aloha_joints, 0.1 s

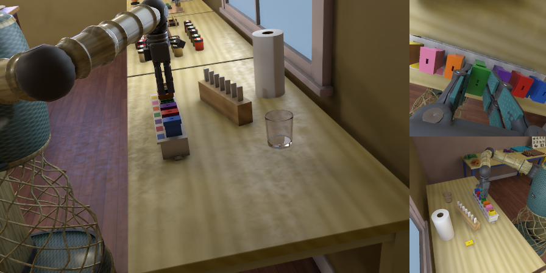R joints 106 42 86 115 104 91 -117, 647 -101 152, 0 0 -100, 15 -99 0, 30. Torso joints 554. Camera 801 -1383 604, -3 89 -45, 99 -2 -11
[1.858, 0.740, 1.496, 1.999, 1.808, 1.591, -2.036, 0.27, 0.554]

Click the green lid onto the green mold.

[1.854, 0.747, 1.497, 2.003, 1.805, 1.583, -2.039, 0.18, 0.554]
